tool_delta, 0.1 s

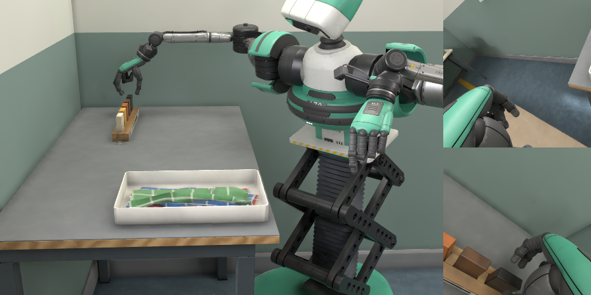R -347 452 1939, -1 100 -2, -100 -1 -1, 42, tips 15 18 124, 24 75 126, 6 75 126, -10 41 63, -21 39 57. L 292 397 1041, -1 100 0, 52 0 86, 30, tips 15 -16 124, 15 -78 126, 6 -44 74, -10 -40 66, -21 -39 59. Base. Camera 1352, 0 33 94, 100 0 0

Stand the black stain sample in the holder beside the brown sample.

R518476466501500499501t500500500i500500500m500500500r500500502l500500501 L500500500500500500501t500500500m500500500r500500500l500500500 B500500500
